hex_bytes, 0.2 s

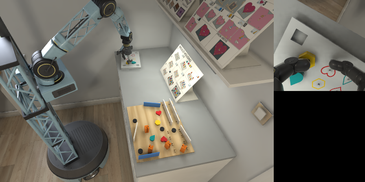R -95 929 1331, -4 100 8, -56 -9 83, 39, tips 0 -31 154, 30 125 157, 0 31 160, -30 125 157. Camera 966, 1 71 70, 100 -1 0

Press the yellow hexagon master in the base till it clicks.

80080F7A0800800801ADD8007D0821800800800800821801800800800
